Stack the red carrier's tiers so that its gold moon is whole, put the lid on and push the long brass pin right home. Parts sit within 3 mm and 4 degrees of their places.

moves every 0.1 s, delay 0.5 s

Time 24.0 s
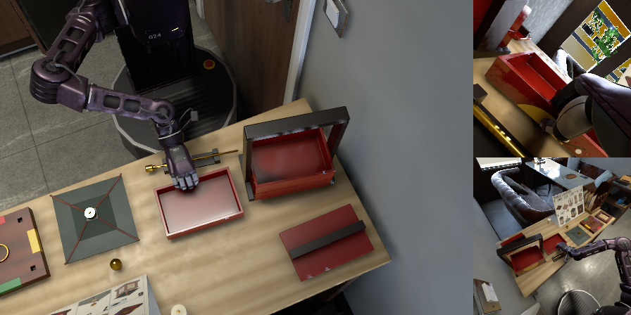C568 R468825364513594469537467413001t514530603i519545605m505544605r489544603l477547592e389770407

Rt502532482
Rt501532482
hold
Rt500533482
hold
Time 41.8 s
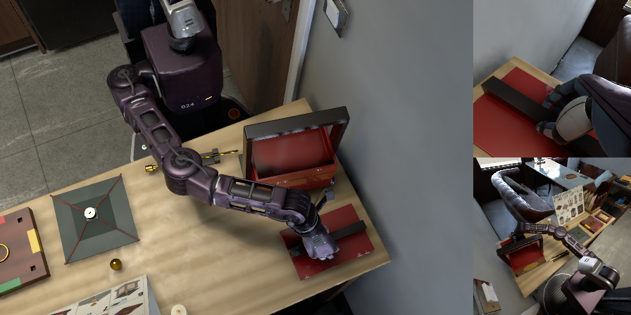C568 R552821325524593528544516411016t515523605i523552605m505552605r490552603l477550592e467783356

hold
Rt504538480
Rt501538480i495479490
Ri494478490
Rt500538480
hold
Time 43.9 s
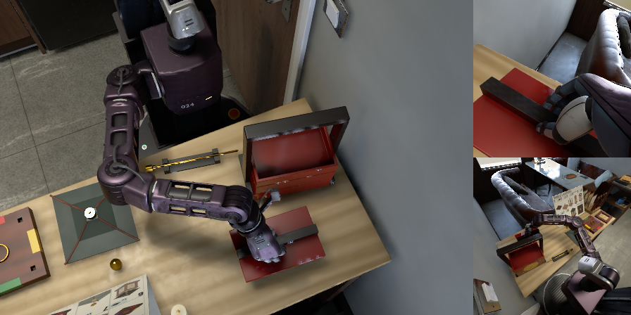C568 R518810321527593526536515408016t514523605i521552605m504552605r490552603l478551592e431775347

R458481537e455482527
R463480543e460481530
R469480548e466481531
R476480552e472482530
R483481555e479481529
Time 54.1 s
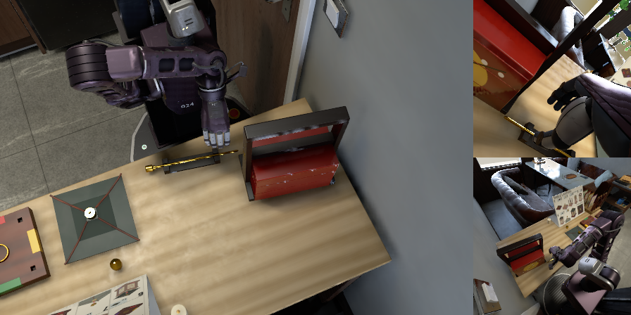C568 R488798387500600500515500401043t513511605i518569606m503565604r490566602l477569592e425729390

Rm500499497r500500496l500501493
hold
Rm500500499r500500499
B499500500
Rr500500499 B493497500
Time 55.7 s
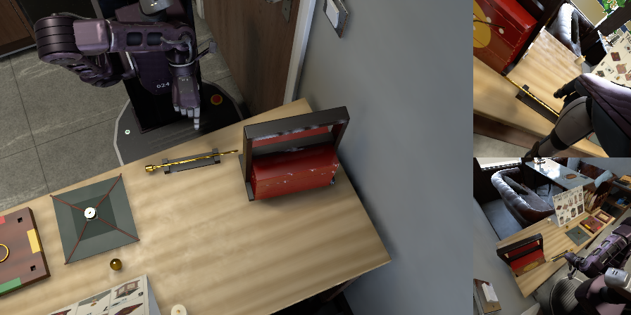C568 R468798405500600500514500401060t513489603i513586605m505536562r491533556l482533550e405729408

hold
hold
hold
hold
hold
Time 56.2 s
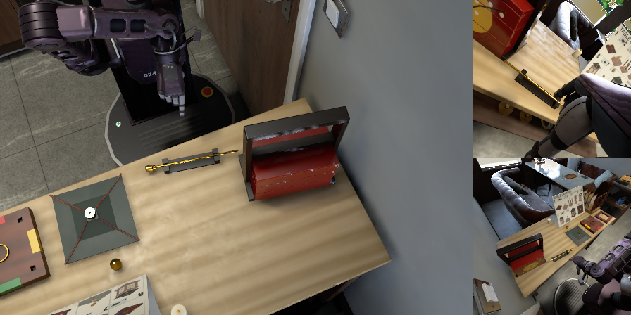C568 R461799411500600500514500401060t513489603i513586605m505536562r491533556l482533550e398729414

hold
hold
hold
hold
hold
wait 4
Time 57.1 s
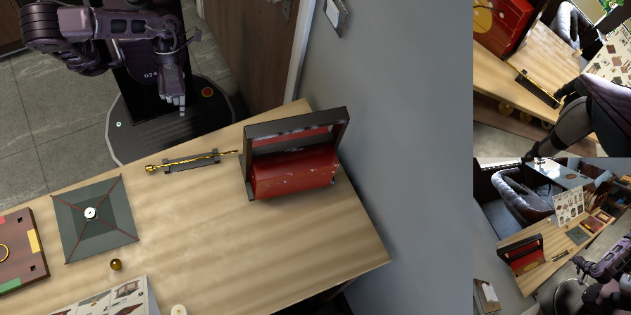C568 R461798411500600500514500401060t513489603i513586605m505536562r491533556l482533550e398729414

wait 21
R500506492t500504501i500498500
R499512481t500510500i500491497
R498519469t500514495i500488491
R498523462t500514489i500490489
R497526459t500511487i500492488
R497526458t501511491i501491494
R497525459t501511496i501490497
R497524461t501510498i501491499e496518477
R498520468t500504499e497515482
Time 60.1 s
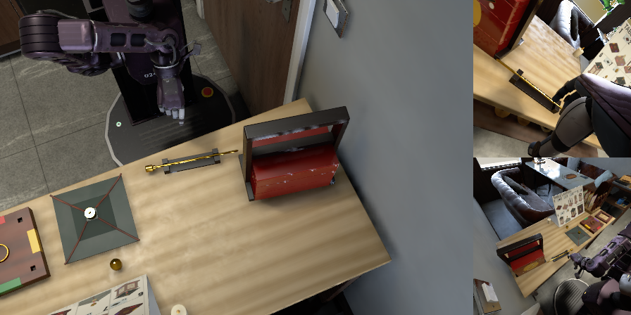C568 R460804403500600500514500401041t513501602i513574600m505536562r491533556l482533550e398732410

R499514477i501495500e497511488
R500508487e498506493
Rt500501500i500498500e499502497
Rt501503501
hold
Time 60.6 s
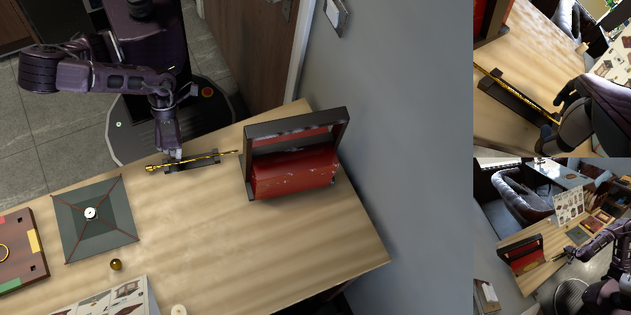C568 R458817382499600500515501401018t514518591i514561592m505536562r491533556l482533550e396741396

Rt500503499i501496498m500500499l500500499
R501503501500499500500t500504500i501495500m500501500l501500500
R501510501t500504500m500500501
R501515501t500504500i500496501m500500501
R501516501500500499500i500495500
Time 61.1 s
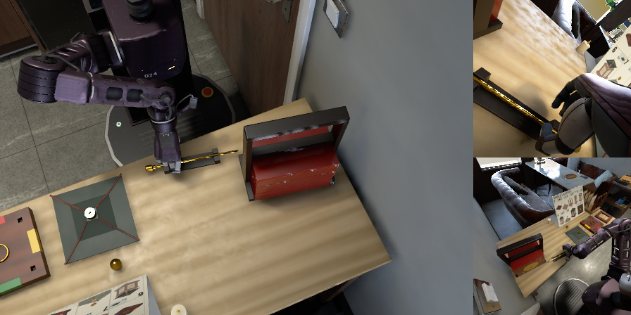C568 R458820377500600500514500401015t514519591i514557592m505536562r491533556l482533550e395744392

R500514501t500503500i500495500
R500509501t500501500i501495500
R501505501t500497500i501495500
Ri501495500
Rt500502499i500498499
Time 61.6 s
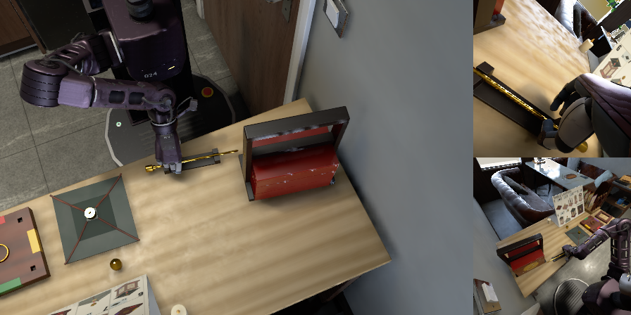C568 R458824378500600500515500401007t514525591i515551592m505536563r491533555l483533550e396745391

Rt501507498i501496497m500500498r500501498l500500499
Rt501511496i501493495m500500497r500500497l500500498
Rt501510495i501492494
Rt501510496i502491495m500500497r500500498l501500498
Rm500500497r500500498l501500498
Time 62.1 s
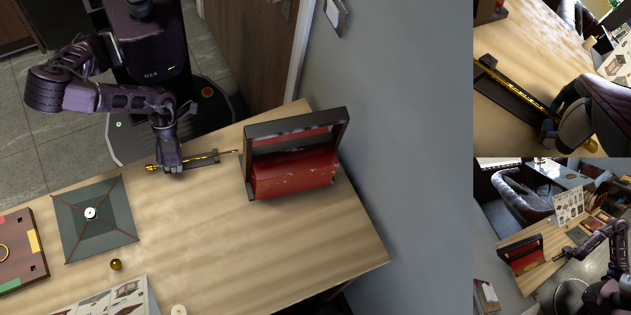C568 R458827378501600500515500401004t514524590i516544592m505536563r491533555l483533550e398747388

R500498501r500500498
R500495501i502490494m500500497r500500498l500500498
R501488501i502490493r500500498l500500498
R501477501e491489512
R501476501m500500498r500501498l500500498
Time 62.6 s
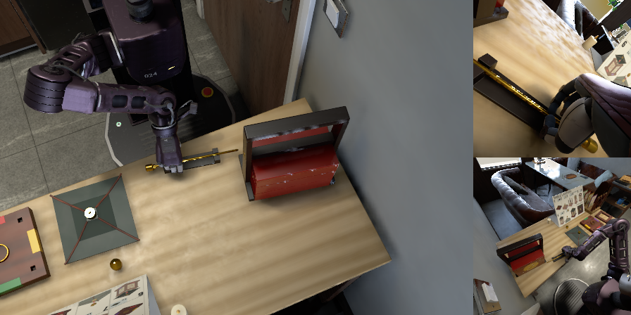C568 R458827378501600500515500401000t515530589i516543591m505537559r492534553l482533548e398747388

R500486501
hold
Rm500501498r500501499l500501499
hold
R501498500
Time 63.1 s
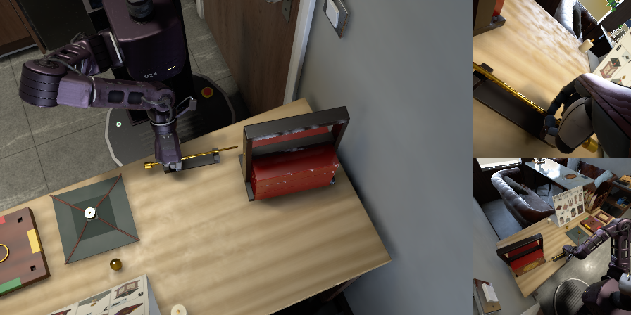C568 R458821378501600500515500401000t515530590i516543592m505537556r492533550l482533545e396745391

R502489494
R503478486r500501499l500501500
R503467478
R503459472500501500500
R504455470500501499500
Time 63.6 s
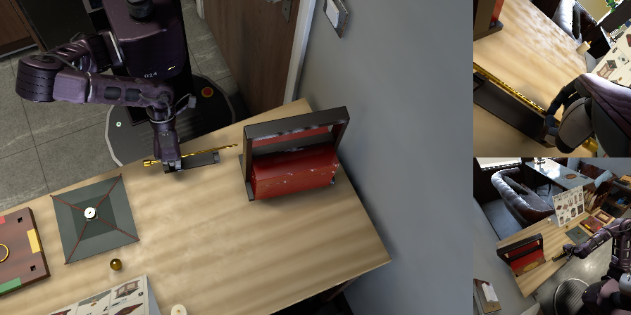C568 R458819378501600500515500401000t515530590i516543592m505538553r492535548l482534543e394744392

R504456471e495497504
R504463476e499497504
R502472483e501498502
R502485491e501499501
hold
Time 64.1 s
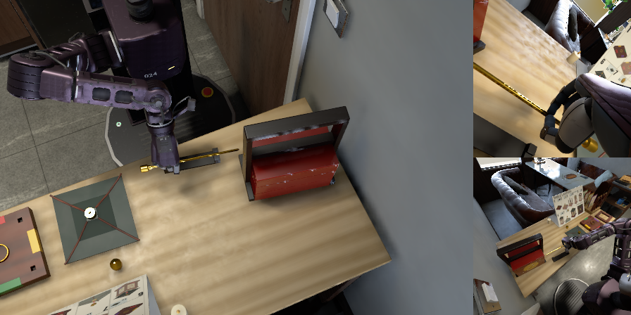C568 R459805368501600501515500401000t515530590i516543592m505538553r492536547l482535543e389743394

hold
hold
R501499501
R504498502500501500500
R506498502
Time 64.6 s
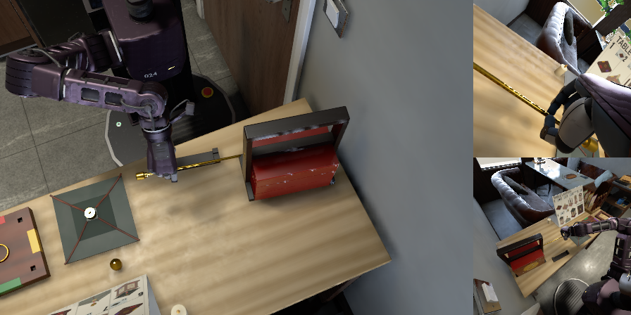C568 R460791358502600501515500401000t515530590i516543592m505538553r492536547l482535543e389743395

R506499502
R506499502
R505499502
R506500502
R506500503
R506499503
R506499502i502490492e505496504
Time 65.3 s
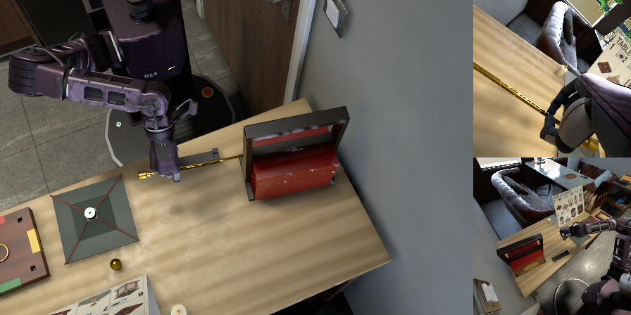C568 R462791359502600501514500401000t515530590i516543592m505538553r492536547l482535543e390742395

R506499502e506494506
R506499502e506494507
R505500502e504496505
Re502498503
hold
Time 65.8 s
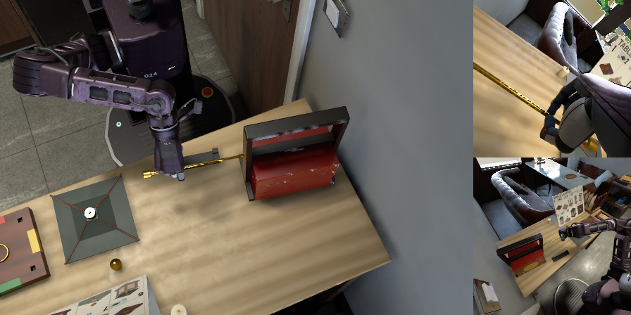C568 R464791359502600500514500401000t515530590i516543592m505538553r492536547l482535543e393742395

hold
R513499504
R527499507
R537499510
R540500510
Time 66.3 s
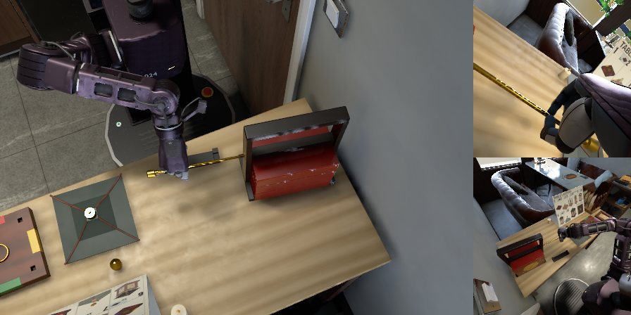C568 R466791360502600500514500401000t514530590i516543592m505538553r492536547l482535543e396740397

R541499510e539501505
R541500510e539502507
R537499510
R530500508
R518499505
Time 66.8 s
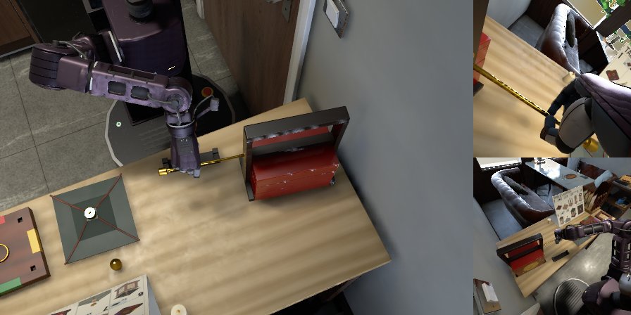C568 R475791362501600501514500401000t514530590i516543592m505538553r492536547l482535543e404739397

hold
hold
R500499501
hold
Rt501504499i501494496
